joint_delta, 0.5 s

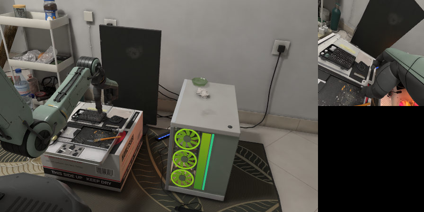R joints -85 15 96 -1 -74 2, 114 595 381, 0 0 -100, 12 99 0, 42, tips 19 14 149, 20 98 150, 8 52 89, -14 48 80. Torso joints 191. Camera 532 -326 943, -16 86 -49, 98 21 5

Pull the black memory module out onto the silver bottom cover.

R501500505501489498504t500497500i500503500m500499499r500500500
